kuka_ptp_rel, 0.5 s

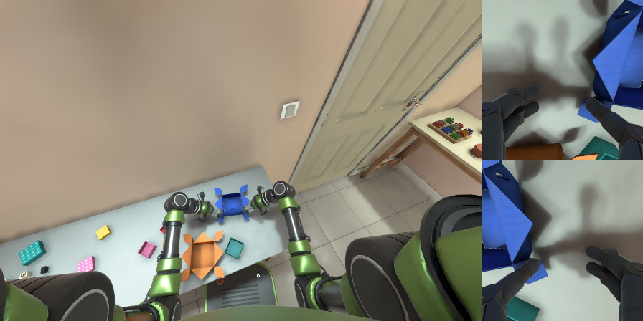R joints 0 -9 102 50 -92 92, 402 -111 42, 0 17 -98, 1 -98 -17, 60, tips 0 -39 145, 12 38 147, -12 38 146. L joints 0 -10 102 50 -91 92, 399 109 42, 0 -18 -98, 1 -98 18, 60, tips 0 39 145, 12 -39 146, -12 -38 146. Torso joints 706. Base. Camera 105 -8 903, 59 -6 -81, -11 -99 0

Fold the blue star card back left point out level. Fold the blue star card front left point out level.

R: PTP_REL {A1 0.05, A2 -0.22, A3 4.45, A4 0.17, A5 -2.72, A6 3.18}
R: GRIP(67.4)
L: PTP_REL {A1 0.08, A2 -0.19, A3 4.38, A4 0.11, A5 -2.72, A6 3.14}
L: GRIP(67.6)
